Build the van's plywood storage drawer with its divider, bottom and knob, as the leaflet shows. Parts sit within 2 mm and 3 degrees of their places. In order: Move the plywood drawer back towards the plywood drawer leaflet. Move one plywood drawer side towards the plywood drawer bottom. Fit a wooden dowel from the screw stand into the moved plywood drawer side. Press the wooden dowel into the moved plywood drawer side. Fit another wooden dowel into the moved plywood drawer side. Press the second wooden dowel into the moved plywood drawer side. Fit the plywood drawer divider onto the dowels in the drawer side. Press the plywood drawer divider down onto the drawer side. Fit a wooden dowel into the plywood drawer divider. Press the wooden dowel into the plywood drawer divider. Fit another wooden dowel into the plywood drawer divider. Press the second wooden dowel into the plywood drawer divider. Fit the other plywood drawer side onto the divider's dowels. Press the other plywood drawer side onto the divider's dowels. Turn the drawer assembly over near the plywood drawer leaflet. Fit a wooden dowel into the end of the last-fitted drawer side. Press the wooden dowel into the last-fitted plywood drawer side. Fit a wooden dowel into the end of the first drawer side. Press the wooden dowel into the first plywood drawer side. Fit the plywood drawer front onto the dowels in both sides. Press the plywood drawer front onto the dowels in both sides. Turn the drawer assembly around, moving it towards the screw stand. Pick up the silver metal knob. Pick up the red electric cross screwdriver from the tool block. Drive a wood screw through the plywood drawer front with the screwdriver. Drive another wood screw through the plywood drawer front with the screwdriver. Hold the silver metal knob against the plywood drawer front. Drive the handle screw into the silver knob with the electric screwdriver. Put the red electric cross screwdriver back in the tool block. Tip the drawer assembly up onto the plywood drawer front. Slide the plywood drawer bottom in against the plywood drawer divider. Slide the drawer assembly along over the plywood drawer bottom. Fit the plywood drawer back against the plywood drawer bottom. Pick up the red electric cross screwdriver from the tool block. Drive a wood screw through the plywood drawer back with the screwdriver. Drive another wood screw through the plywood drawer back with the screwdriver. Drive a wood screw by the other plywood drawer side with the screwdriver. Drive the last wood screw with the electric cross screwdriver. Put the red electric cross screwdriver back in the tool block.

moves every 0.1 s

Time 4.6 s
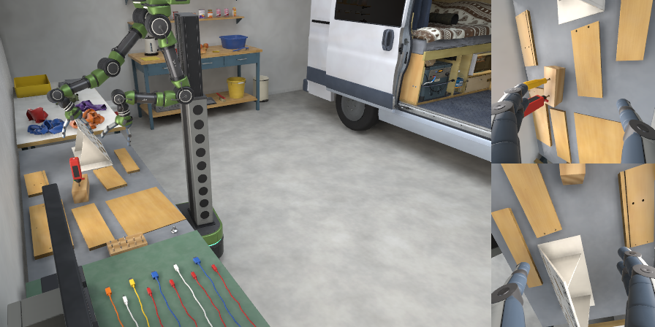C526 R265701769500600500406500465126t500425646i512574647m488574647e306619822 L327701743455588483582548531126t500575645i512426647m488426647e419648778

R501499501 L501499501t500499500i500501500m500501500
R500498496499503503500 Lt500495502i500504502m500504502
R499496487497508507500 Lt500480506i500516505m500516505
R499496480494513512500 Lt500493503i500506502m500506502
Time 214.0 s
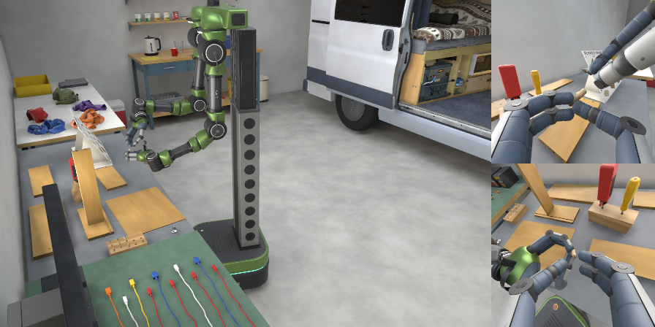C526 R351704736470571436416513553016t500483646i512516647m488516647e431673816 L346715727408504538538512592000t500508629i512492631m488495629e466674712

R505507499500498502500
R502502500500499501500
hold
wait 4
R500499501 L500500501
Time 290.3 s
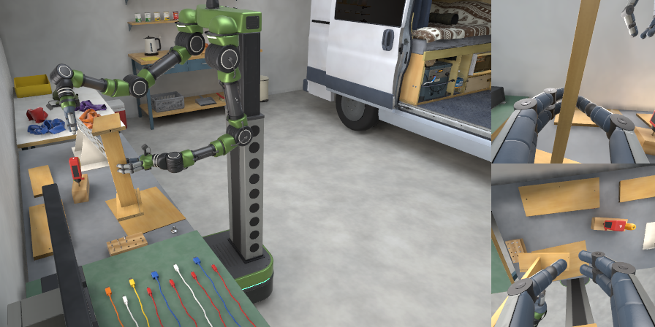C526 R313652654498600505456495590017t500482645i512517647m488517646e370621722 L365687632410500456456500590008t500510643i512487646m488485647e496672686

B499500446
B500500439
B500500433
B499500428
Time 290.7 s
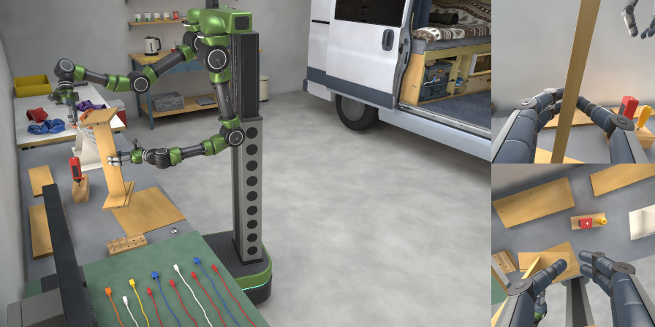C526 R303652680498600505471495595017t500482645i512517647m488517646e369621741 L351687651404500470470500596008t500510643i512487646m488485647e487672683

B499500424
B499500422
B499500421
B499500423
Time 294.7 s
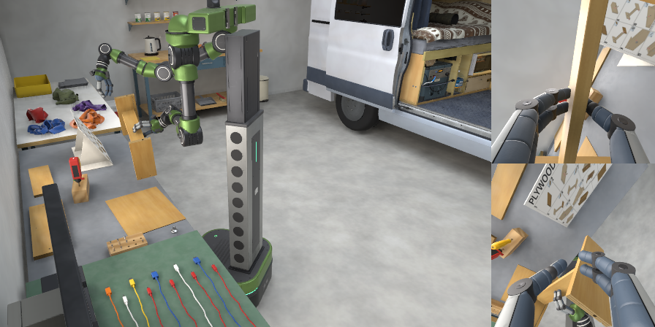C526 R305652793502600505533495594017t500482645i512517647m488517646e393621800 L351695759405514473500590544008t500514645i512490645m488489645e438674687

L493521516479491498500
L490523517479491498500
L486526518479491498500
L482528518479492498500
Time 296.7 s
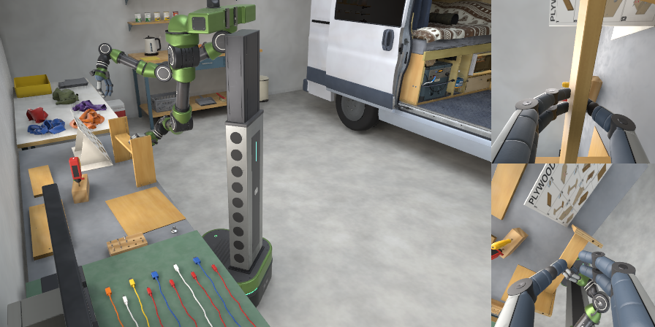C526 R305652793502600505533495594017t500482645i512517647m488517646e393621800 L339719769412508453505600508008t500514645i512490645m488489645e423668720

L501500500499500500500t500460472i500529483
hold
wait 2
L501500500t500477489i500516493m500518492
Lt500501500i500501500m500501500
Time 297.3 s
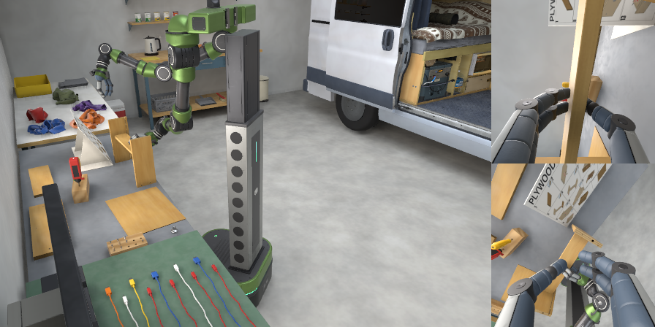C526 R305652793502600505533495594017t500482645i512517647m488517646e393621800 L339719769412508452505600507009t500515645i512489645m488488645e423667721

Lt500502500i500499500m500499500
Lt500502500i500498500m500498500
L501500499t500502499i500497499m500497499
Lt500507500i500491500m500492500
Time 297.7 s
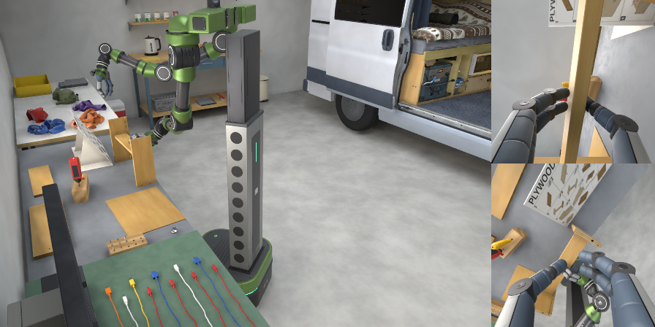C526 R305652793502600505533495594017t500482645i512517647m488517646e393621800 L339719769412508453505600507014t500518645i512487645m488486645e423667721

Lt500512500i500485501m500486501
Lt500510500i500488501m500488501
hold
hold
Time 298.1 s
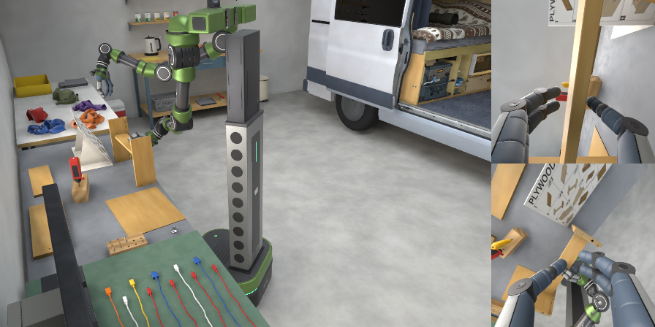C526 R305652793502600505533495594017t500482645i512517647m488517646e393621800 L339719769412508452505600507039t500529645i512473646m488473646e423668721

L506498502i500498500
L515497507
L525496513
L533495517
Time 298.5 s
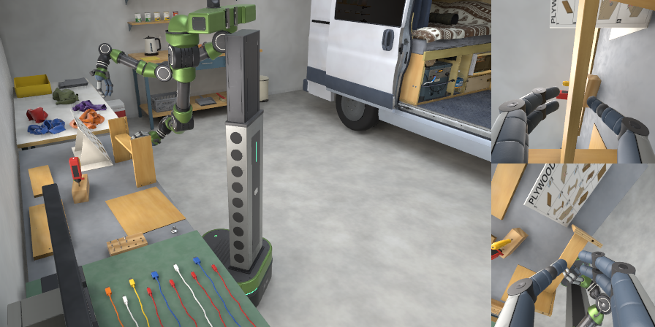C526 R305652793502600505533495594017t500482645i512517647m488517646e393621800 L345718772412508453505600507040t500529645i512472646m488472646e424667721

L533495517
L529496514
L521497510
L512498506
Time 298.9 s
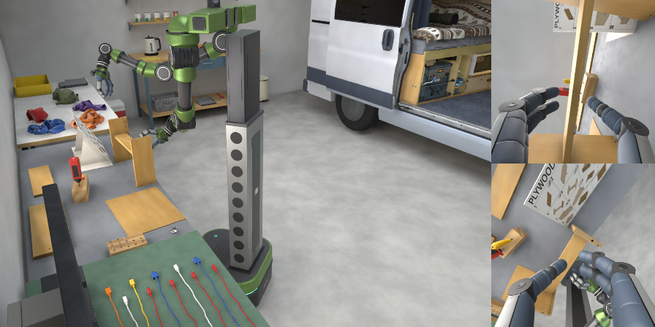C526 R305652793502600505533495594017t500482645i512517647m488517646e393621800 L354717777412508453505600507040t500529645i512472646m488472646e427667724

hold
L502499500
hold
hold
L503488495t500492500i500508500m500508500
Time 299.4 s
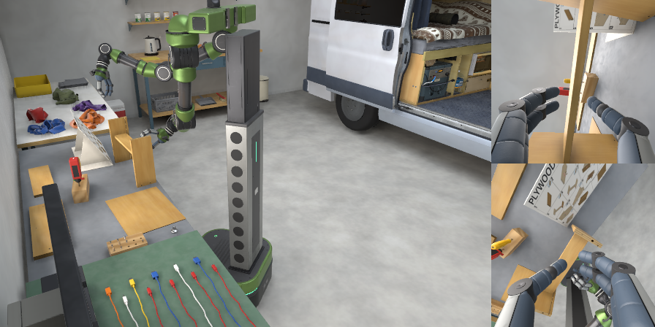C526 R305652793502600505533495594017t500482645i512517647m488517646e393621800 L355717777412508452505600507040t500529645i512472646m488472646e427667724

L505475491501499501500t500488500i500511500m500511500
L508459484501498501500i500511500m500511500
L511447477502497502500t500489497i500508498m500508498
L514440467505494503500t500498500i500502500m500502500
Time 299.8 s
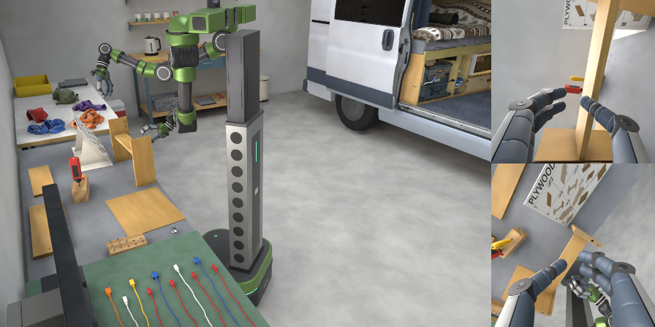C526 R305652793502600505533495594017t500482645i512517647m488517646e393621800 L356708774413508452505600508019t500518645i512482646m488482646e429670716

L515440458507491504500t500490497i500507498m500507498
L514446448510487506500t500479489i500517493m500517493
L511453440512484507500t500498500i500502500m500502500
L507462433514481508500t500510504i500494503m500494503
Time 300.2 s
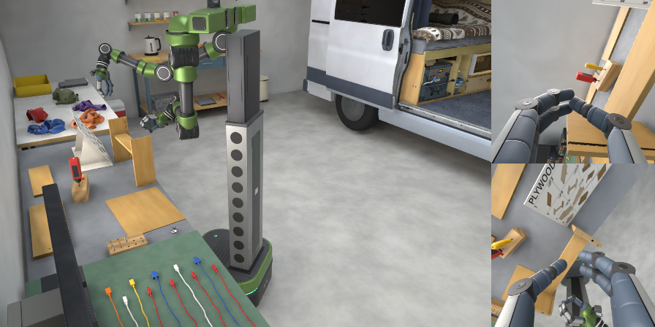C526 R305652793502600505533495594017t500482645i512517647m488517646e393621800 L362686756420510441497598520000t500503639i512493642m488493642e433673703

L504468429515479509500
L502474426516478510500
L501477425516478510500
L499481424517478510500
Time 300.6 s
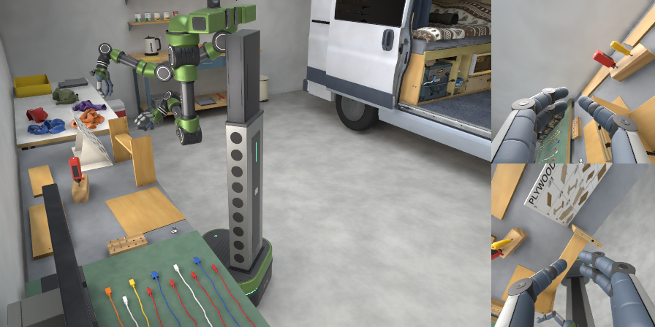C526 R305652793502600505533495594017t500482645i512517647m488517646e393621800 L363676730435516426480591536015t500517645i512484647m488485647e437674689

L498484424517478510500
L497486424517478510500
L497488424517477510500
L497489424518477510500
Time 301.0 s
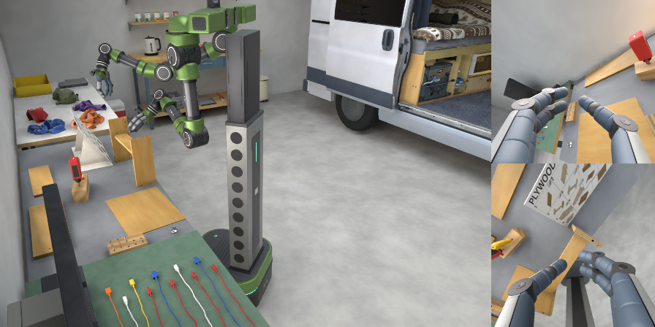C526 R305652793502600505533495594017t500482645i512517647m488517646e393621800 L362671703455527415459579547015t500517645i512484647m488484647e446673679

L496491423518477510500
L496492423518477511500
L496493422518477511500
L496495422518477511500
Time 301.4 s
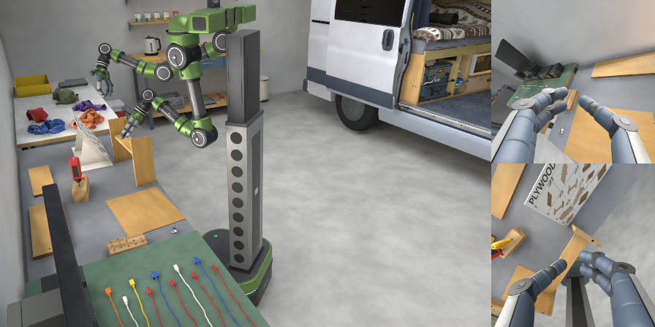C526 R305652793502600505533495594017t500482645i512517647m488517646e393621800 L361669675475542413437561548015t500517645i512484647m488484647e456671681

L495496422519477511500
L495497421519476511500
L496498421519476511500
L496500420519476511500
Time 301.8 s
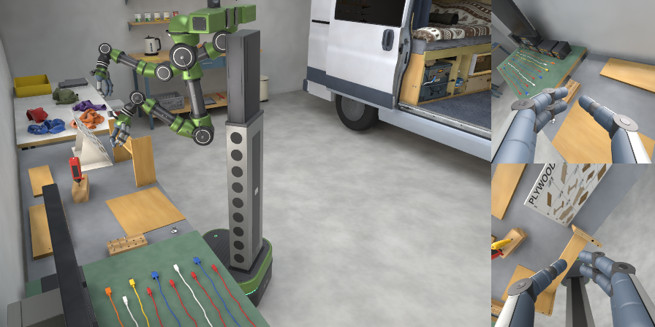C526 R305652793502600505533495594017t500482645i512517647m488517646e393621800 L360669648494561421418542538015t500517645i512484647m488484647e451673692

L496502419519476511500
L497504418519476511500
L498507418520476511500
L499510419520475511500
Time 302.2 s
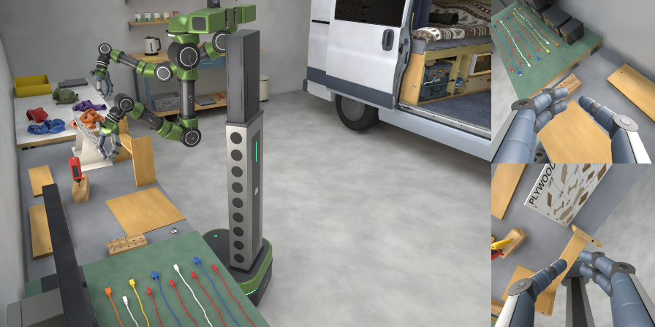C526 R305652793502600505533495594017t500482645i512517647m488517646e393621800 L359671620506578437405523520015t500517645i512484647m488484647e433674688

L500512420520475511500
L502517421520475511500
L503522423520475511500
L504529426520475511500
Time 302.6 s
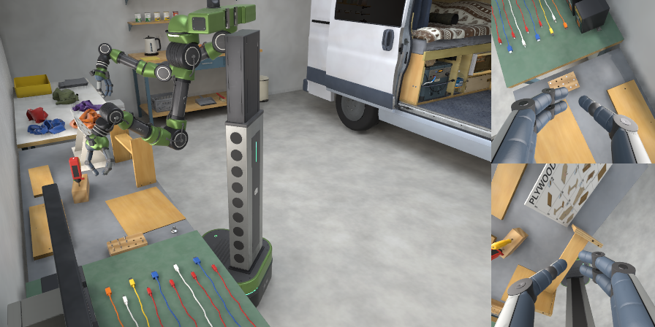C526 R305652793502600505533495594017t500482645i512517647m488517646e393621800 L359676596510590458401510497015t500517645i512484647m488484647e420670671

L506536431520475511500
L508547439519477511500
L509556449517479510500
L510565463513482508500
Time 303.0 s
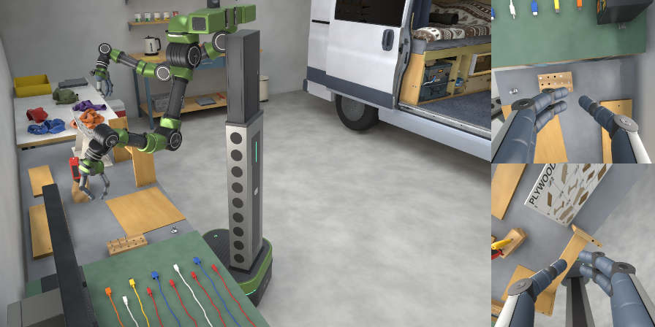C526 R305652793502600505533495594017t500482645i512517647m488517646e393621800 L361693572506599487406501466016t500517645i512484647m488484647e416664655

L511571477510486506500
L511575491507490505500
L511575502505493503500
L510572510503496502500
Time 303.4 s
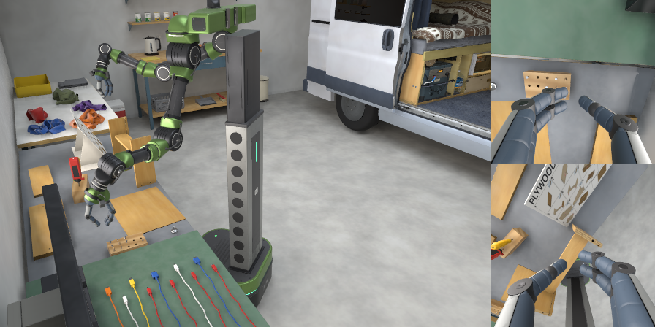C526 R305652793502600505533495594017t500482645i512517647m488517646e393621800 L364715566501600498411500454016t500517645i512484647m488484647e418664653

L509564514
L508550513500499501500
L506534510
L504519506
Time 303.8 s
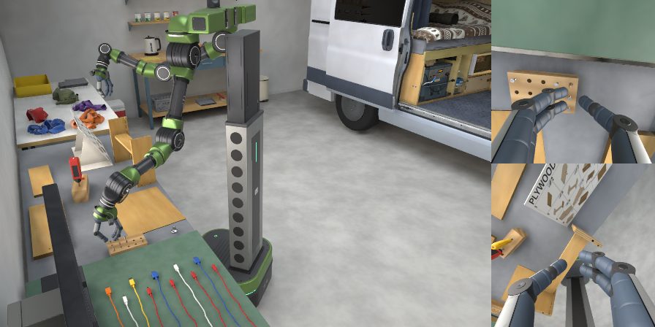C526 R305652793502600505533495594017t500482645i512517647m488517646e393621800 L367738570500600500413500451016t500517645i512484647m488484647e420665655

hold
hold
hold
L501499501
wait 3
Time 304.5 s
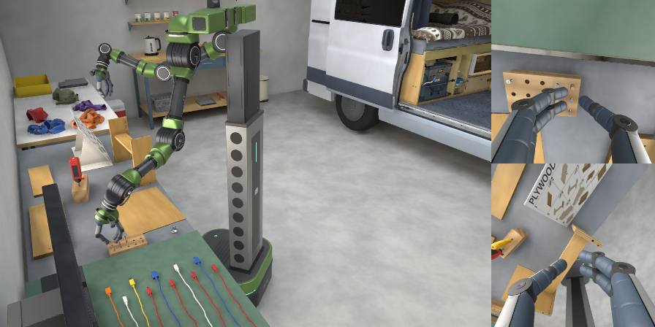C526 R305652793502600505533495594017t500482645i512517647m488517646e393621800 L367740571500600500413500451016t500517645i512484647m488484647e420665656

hold
L501499501
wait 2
L501507501
L502515501
L502519501
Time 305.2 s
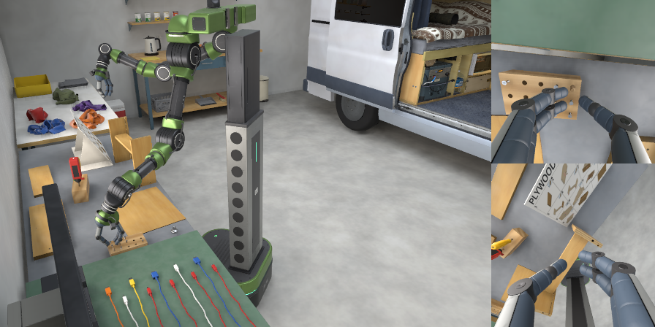C526 R305652793502600505533495594017t500482645i512517647m488517646e393621800 L367744571500600500413500451016t500517645i512484647m488484647e420665655

L502518501
L501515501
L501512501
L502507501
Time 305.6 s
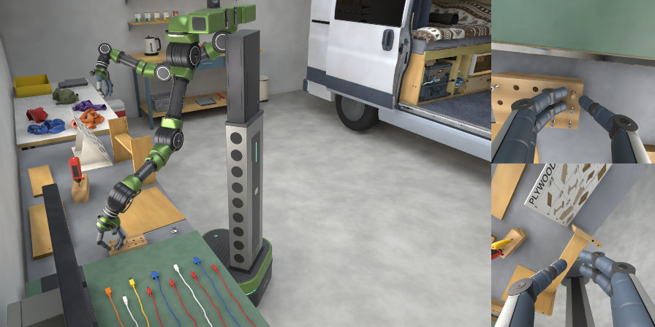C526 R305652793502600505533495594017t500482645i512517647m488517646e393621800 L367749571500600500413500451016t500517645i512484647m488484647e419664653

hold
hold
hold
Lt500496500i500505500m500505500
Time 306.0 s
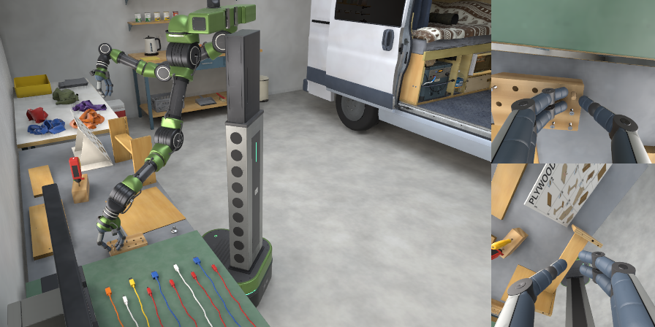C526 R305652793502600505533495594017t500482645i512517647m488517646e393621800 L367749571500600500413500451015t500517645i512484647m488485646e419664653

hold
Lt500496500i500505500m500505500
Lt500496500i500505500m500505500
Lt500501500i500505500m500505500
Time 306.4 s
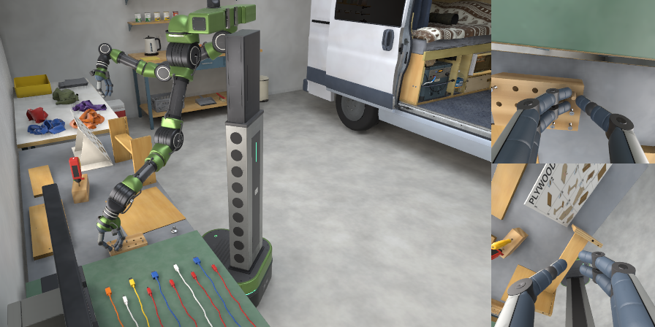C526 R305652793502600505533495594017t500482645i512517647m488517646e393621800 L368749571500600500413500451005t500512645i512490647m488490647e419664653

Li500505500m500505500
Li500505500m500505500
Lt500496499i500502499m500501499
Lt500492498i500503498m500502498
